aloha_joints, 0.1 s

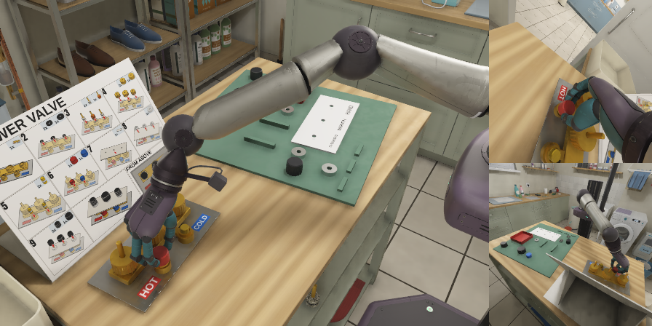R joints -19 79 52 46 -25 44 -51, 560 504 912, 0 0 -100, -1 100 0, 27, tips 15 25 124, 24 66 125, 6 67 125, -10 43 55, -22 42 51. Torso joints 742. Base. Camera 117 830 1577, 45 -62 -64, -81 -59 0
[-0.335, 1.372, 0.903, 0.805, -0.430, 0.776, -0.887, 0.28, 0.015, 0.025, 0.124, 0.024, 0.066, 0.125, 0.006, 0.067, 0.125, -0.010, 0.043, 0.055, -0.022, 0.042, 0.051, 0.742, 0.000, 0.000, 0.000]

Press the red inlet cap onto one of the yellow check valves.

[-0.339, 1.393, 0.900, 0.799, -0.431, 0.761, -0.896, 0.12, 0.017, 0.049, 0.117, 0.022, 0.053, 0.121, 0.006, 0.057, 0.121, -0.011, 0.043, 0.056, -0.022, 0.042, 0.051, 0.742, 0.000, 0.000, 0.000]
